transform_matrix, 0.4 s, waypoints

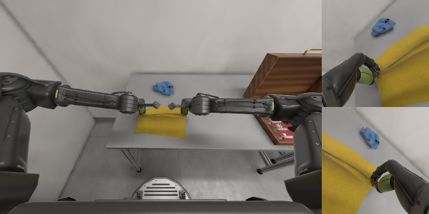R 472 -130 51, 4 0 -100, 100 0 4, 0, tips 16 40 123, 23 54 125, 7 53 125, -10 43 56, -22 42 51. L 469 104 50, 0 0 -100, -100 -1 0, 0, tips 16 -42 123, 24 -56 125, 6 -55 124, -10 -43 56, -22 -42 51. Base. Head 0 49. Camera 101 -1 530, 66 0 -75, 0 -100 0
right matrix: -0.001 0.999 0.040 0.472 1.000 0.001 0.000 -0.130 0.000 0.040 -0.999 0.051; gripper: 0.000; thumb: 0.016 0.040 0.123; index: 0.023 0.054 0.125; middle: 0.007 0.053 0.125; ring: -0.010 0.043 0.056; little: -0.022 0.042 0.051
left matrix: 0.005 -1.000 0.002 0.469 -1.000 -0.005 0.002 0.104 -0.002 -0.002 -1.000 0.050; gripper: 0.000; thumb: 0.016 -0.042 0.123; index: 0.024 -0.056 0.125; middle: 0.006 -0.055 0.124; ring: -0.010 -0.043 0.056; little: -0.022 -0.042 0.051
base: 0.000 0.000 0.000
head: -0.001 0.850

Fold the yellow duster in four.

right matrix: -0.001 0.999 0.037 0.475 1.000 0.001 -0.001 -0.130 -0.001 0.037 -0.999 0.071; thumb: 0.018 0.057 0.116; index: 0.022 0.045 0.121; middle: 0.006 0.044 0.120; ring: -0.010 0.043 0.057
left matrix: 0.006 -1.000 0.002 0.472 -1.000 -0.006 0.002 0.104 -0.002 -0.002 -1.000 0.070; thumb: 0.017 -0.059 0.116; index: 0.021 -0.046 0.121; middle: 0.006 -0.048 0.121; ring: -0.010 -0.042 0.056
